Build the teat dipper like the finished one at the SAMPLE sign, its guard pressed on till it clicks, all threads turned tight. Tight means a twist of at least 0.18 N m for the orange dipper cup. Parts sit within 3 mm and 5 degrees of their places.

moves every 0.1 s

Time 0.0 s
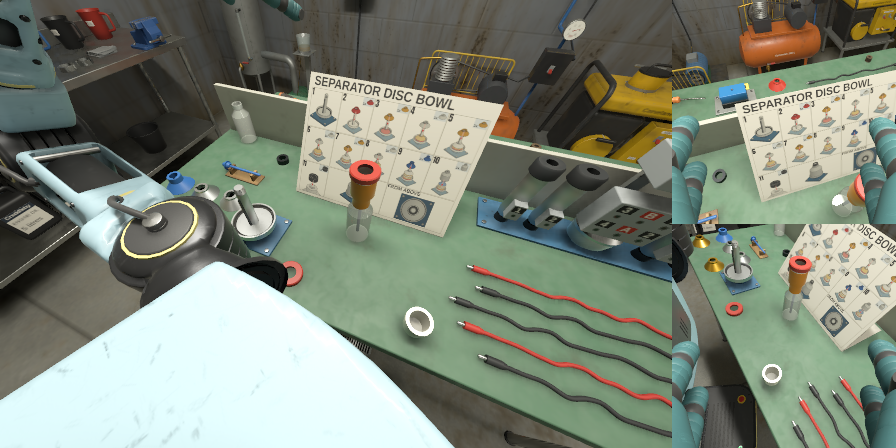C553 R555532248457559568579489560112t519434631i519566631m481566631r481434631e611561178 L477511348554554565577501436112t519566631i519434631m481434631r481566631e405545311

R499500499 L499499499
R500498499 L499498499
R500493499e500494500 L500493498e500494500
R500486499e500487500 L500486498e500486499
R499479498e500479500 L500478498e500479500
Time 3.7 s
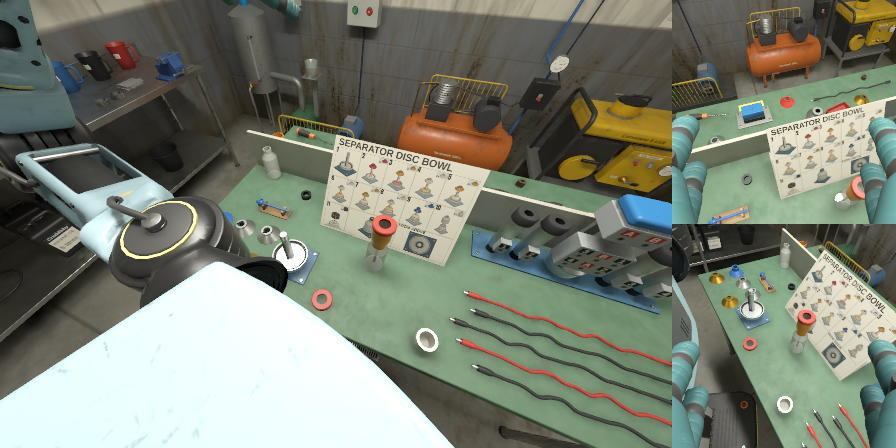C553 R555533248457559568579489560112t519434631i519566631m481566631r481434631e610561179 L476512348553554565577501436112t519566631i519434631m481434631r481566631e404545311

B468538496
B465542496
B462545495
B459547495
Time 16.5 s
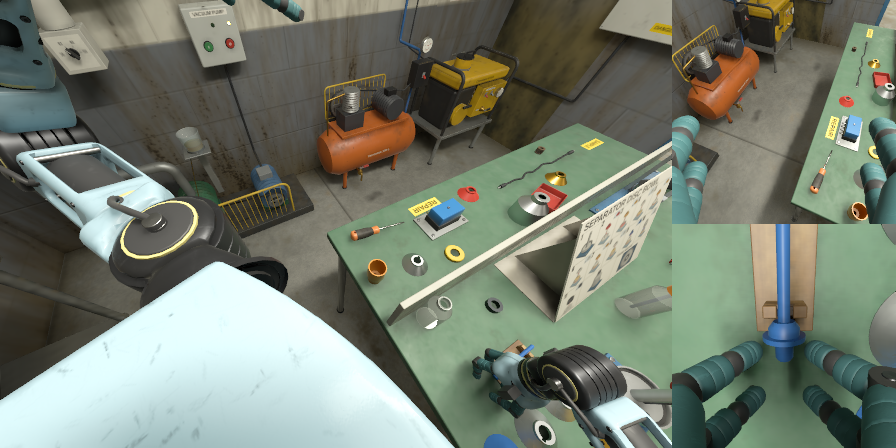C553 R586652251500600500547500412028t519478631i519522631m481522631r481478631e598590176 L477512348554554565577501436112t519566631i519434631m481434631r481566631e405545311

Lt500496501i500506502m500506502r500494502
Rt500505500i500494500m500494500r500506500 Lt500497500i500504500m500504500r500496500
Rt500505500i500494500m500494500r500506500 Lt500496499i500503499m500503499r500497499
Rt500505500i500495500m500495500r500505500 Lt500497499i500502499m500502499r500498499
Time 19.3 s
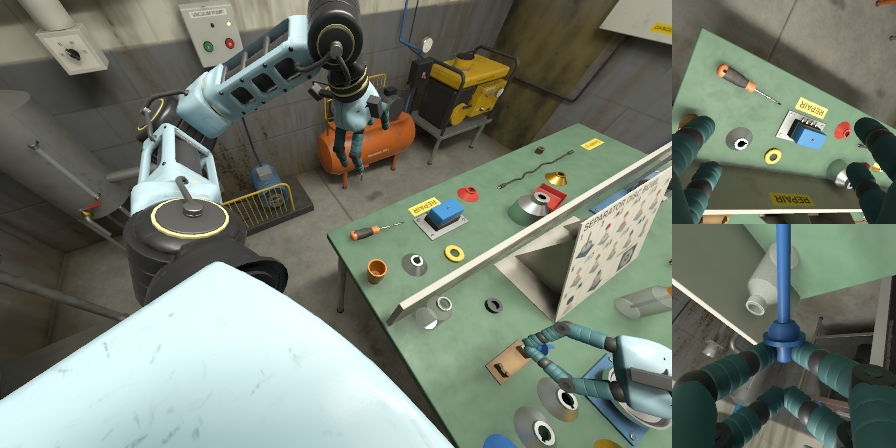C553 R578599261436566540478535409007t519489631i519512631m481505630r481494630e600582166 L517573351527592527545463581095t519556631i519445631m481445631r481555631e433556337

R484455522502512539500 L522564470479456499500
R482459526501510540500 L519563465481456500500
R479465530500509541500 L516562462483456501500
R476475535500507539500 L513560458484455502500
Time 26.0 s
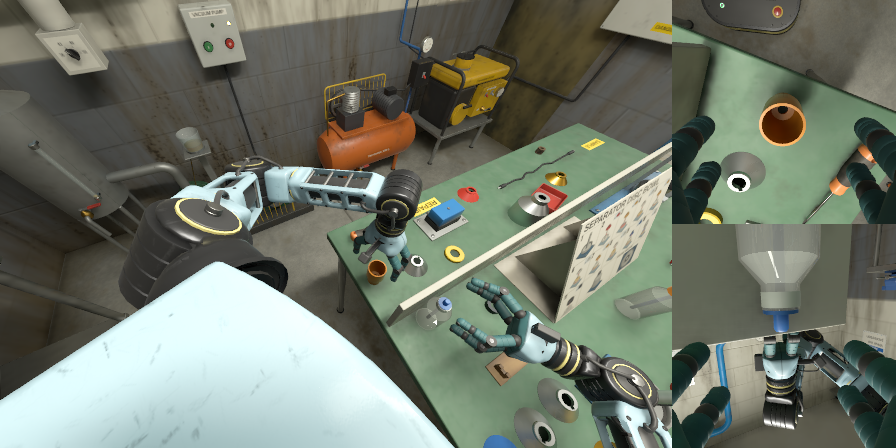C554 R566616281419508558442498419090t519442630i519549631m481548631r481451631e586604177 L526624313500600500425500566095t519556631i519445631m481445631r481555631e455583335

R501516481483519484500
R500520483482521483500
R499521484482521483500t500502500
R499520486484520484500
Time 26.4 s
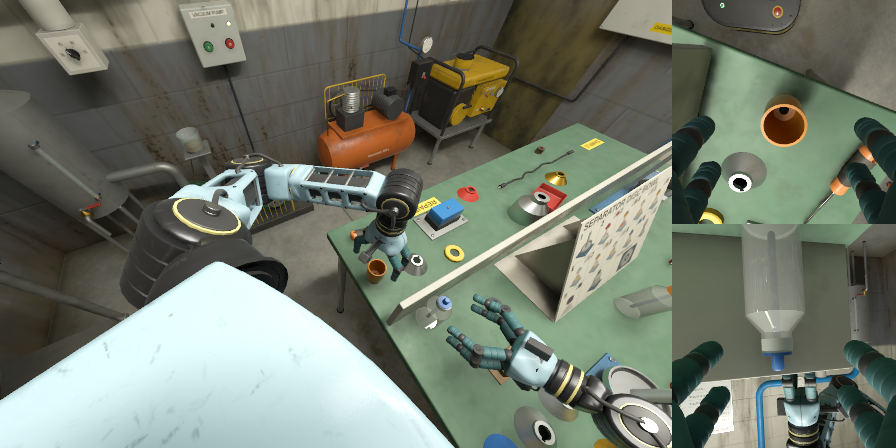C553 R568624275442539571422496438082t519451631i519549631m481549631r481451631e588596162 L527624313500600500425500566095t519556631i519445631m481445631r481555631e455582336

R500517489487518485500
R500516491490514489500
R500515493493510492500
hold
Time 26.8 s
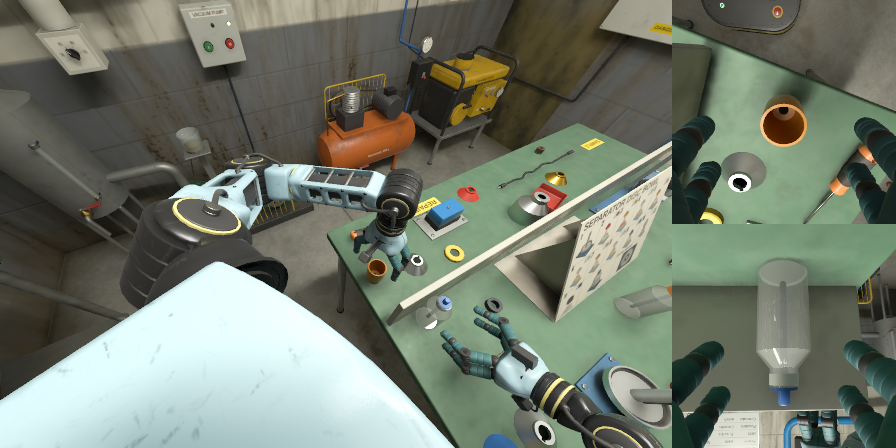C553 R568629273458553574413500451081t519451631i519549631m481549631r481451631e591589157 L527624313500600500425500566095t519556631i519445631m481445631r481555631e455582336

hold
R499502499
hold
R499500499
hold
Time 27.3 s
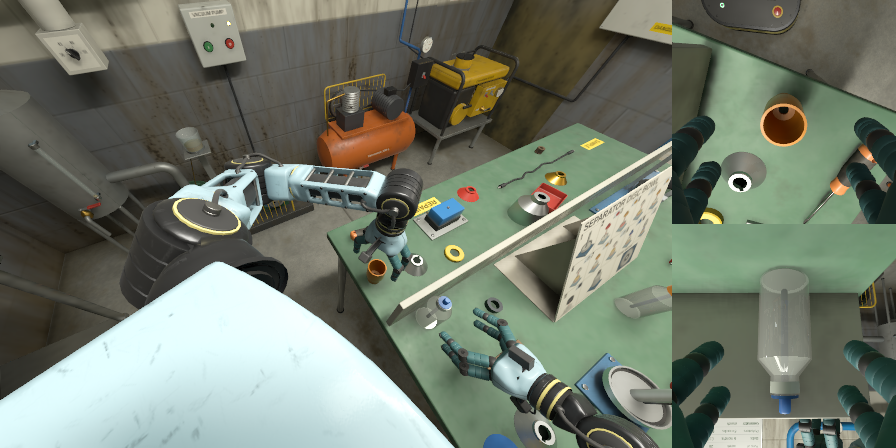C553 R568631272460555574412500452081t519451631i519549631m481549631r481451631e590589156 L527624313500600500425500566095t519556631i519445631m481445631r481555631e455582336

R497505502 L499502500t500487500i500511500m500511500r500489500
R494515509 L500507500
R491523515 L500512501t500488500i500511500m500511500r500489500
R488528520 L501515502t500489500i500511500m500511500r500489500
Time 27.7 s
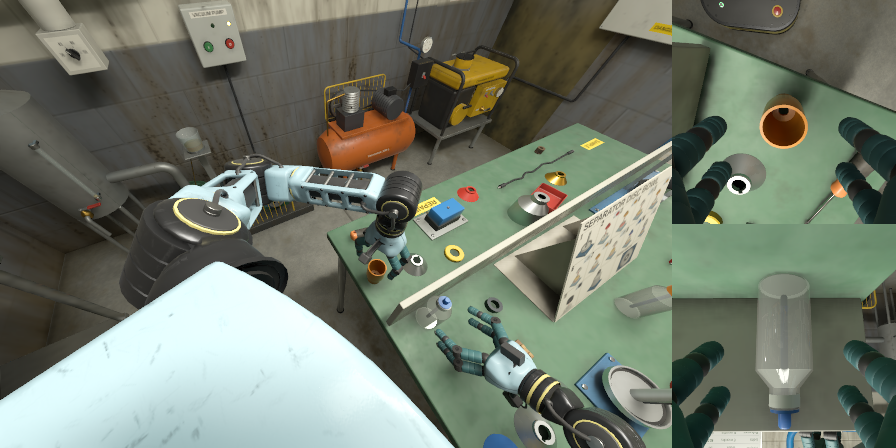C553 R567635275460554574412500452081t519451631i519549631m481549631r481451631e589592159 L527626313500600500425500566074t519544631i519454631m481454631r481546631e455583336

R487526522 L501520503t500495500i500510500m500510500r500490500
R486522522 L502528503501500499500t500495500i500504500m500504500r500496500
R488517519 L502532502i500504500m500504500r500496500
R490513515 L501531502t500495500i500505500m500505500r500495500
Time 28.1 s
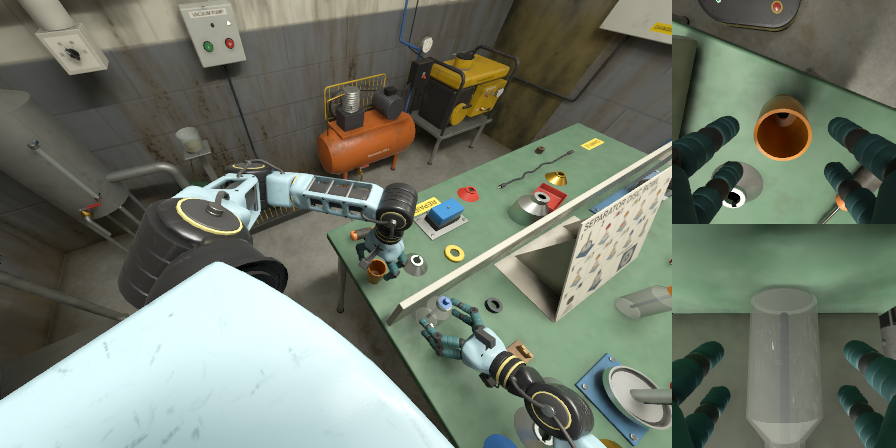C553 R563643282460554574412500452081t519451631i519549631m481549631r481451631e586600166 L528633314500600500425500566060t519538631i519461631m481461631r481539631e454585334

R493508510 L500526500t500499500i500502500m500502500r500498500
L500519500t500495500i500507499m500507499r500493499
L499513499t500501500i500500499m500500499r500500499
Li500499500m500499500r500501500
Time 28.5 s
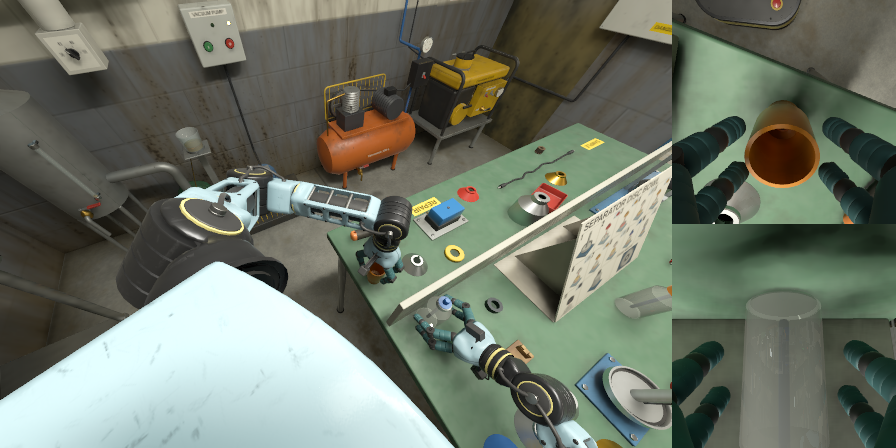C553 R561645285460555574412500452081t519451631i519549631m481549631r481451631e585602169 L528642315500600500425500566051t519534631i519467631m481467631r481533631e454587333

hold
L500500499
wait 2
R499500499t500505500i500494501m500496500r500504500 Lt500495500i500505500m500505500r500495500
hold
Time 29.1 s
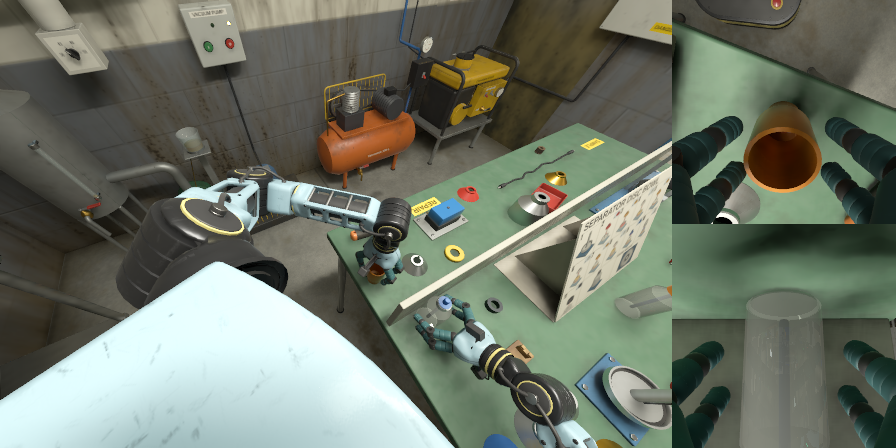C553 R561645285460555574412500452080t519452631i519548631m481548631r481451631e585602169 L528643315500600501425500566055t519535631i519465631m481464631r481536631e454587333

Ri500494500r500504500 Lt500495500i500505500m500505500r500495500
Rt500505500i500496500m500496500r500504500 Lt500495500i500505500m500505500r500495500
Rt500505500i500496500m500496500r500504500 Lt500495500i500505500m500505500r500495500
Rt500505500i500495500m500496500r500504500 Lt500495500i500505500m500505500r500495500
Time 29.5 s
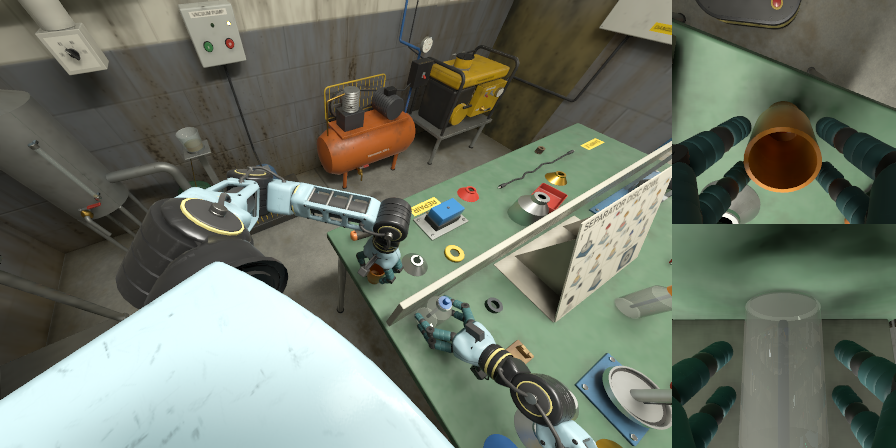C553 R561646285460555574412500452069t519457631i519542631m481544631r481456631e585602169 L528643315500600501425500566043t519529631i519470631m481470631r481530631e454587333

Rt500505500m500496500r500504500 Lt500495500i500506500m500506500r500494500
Rt500505500i500495500m500496500r500505500 Lt500495500i500506500m500506500r500494500
Rt500505500i500495500m500496500 Lt500499500i500506500m500501500r500494500
Rt500505500i500495500m500496500r500505500 Lt500497499i500505498m500506498r500495498
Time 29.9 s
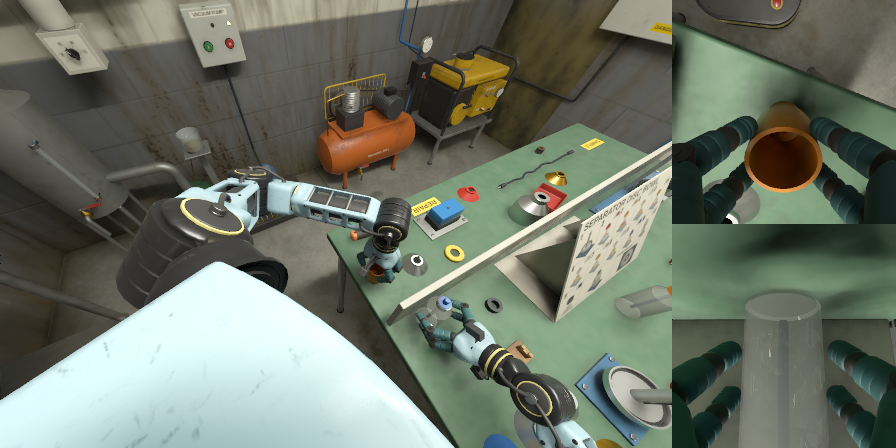C553 R561646285460555574412500452056t519464631i519537631m481539631r481461631e585602169 L528643315500600501425500566035t519525631i519474632m481474632r481525632e454587333

Rt500505500i500495500m500495500r500505500 Lt500492497i500512496m500513496r500488496
Rt500505500i500495500m500495500r500505500 Lt500488496i500519494m500520494r500482494
Rt500500499i500500499m500495500r500505500 Lt500488496i500519494m500519494r500481494
Rt500499500m500495500r500505500 Lt500489497r500482494
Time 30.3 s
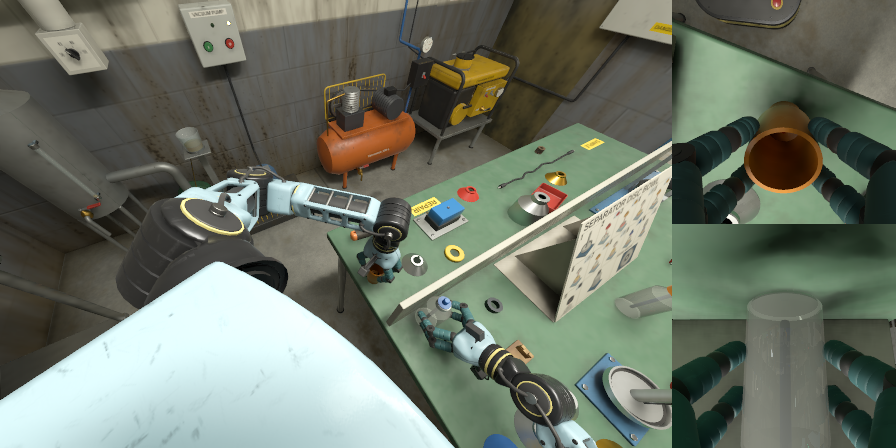C553 R561646285460555574412500452051t519467631i519534631m481535631r481466631e585602169 L528643315500600501425500566032t519524630i519476631m481475631r481524631e454587333

Rm500500499r500505500
Rt500503500i500496500m500497499r500503499
Rt500508499i500489499m500489498r500511498
Rt500512498i500482497m500482497r500517496
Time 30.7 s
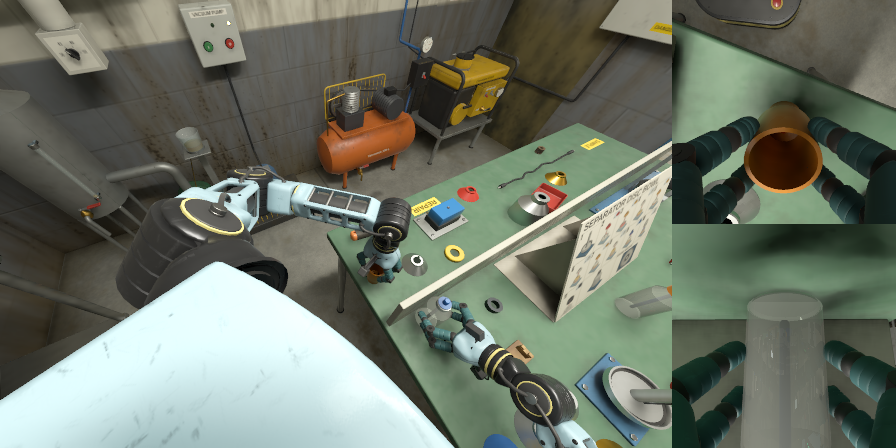C553 R561646285460555574412500452050t519468631i519534631m481534631r481468631e585602169 L528643315500600501425500566032t519523630i519476631m481475631r481524631e454587333

R500498498t500512497i500480496m500480496r500519495 L499497499
R502494495i500481496 L499492499
R505485491500501500500m500482496 L499480500501499499500
R507473487r500518496 L500465500502499497500
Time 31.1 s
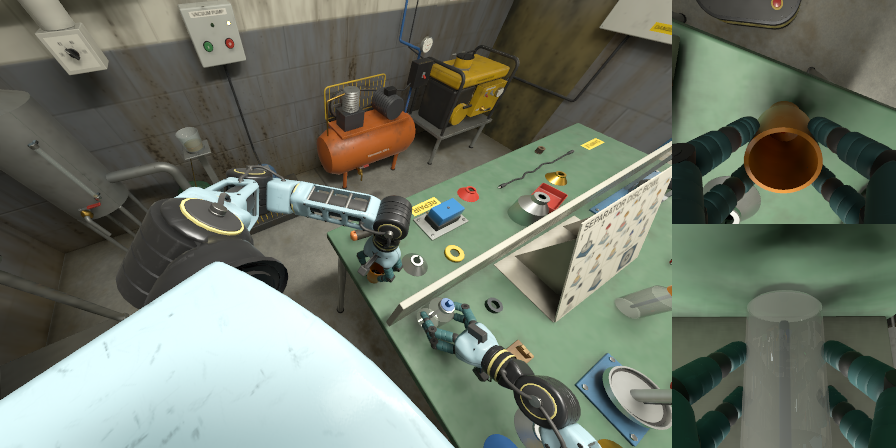C553 R562644284461555574412500453048t519469630i519533631m481532631r481469631e585601168 L528640314501600501425500566032t519523630i519476631m481475631r481524631e453586333

R509459487500503500500 L499450501505500493500
R509445492500507500500 L499439503508500487500
R509435499499510500500 L499432505510500485500
R509431505499513500500 L499429508509500488500
